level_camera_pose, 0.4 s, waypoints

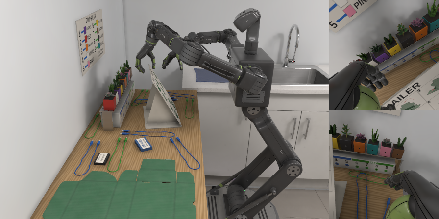R 45 565 1883, -14 90 -40, -95 0 33, 96, tips 15 -12 123, 21 106 124, 4 106 125, -13 107 122, -28 104 102. L -90 479 1589, 28 96 6, 96 -28 0, 40, tips 15 -20 124, 21 -74 125, 4 -74 125, -12 -75 122, -28 -77 109. Base. Camera 764, 0 41 91, 100 1 0
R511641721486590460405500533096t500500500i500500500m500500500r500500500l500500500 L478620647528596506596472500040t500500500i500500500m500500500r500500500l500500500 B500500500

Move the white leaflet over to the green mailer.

R511641721486591460405500532096 L483628648528596506596472500028t501493499i500504500m500504500r500504500l500505500
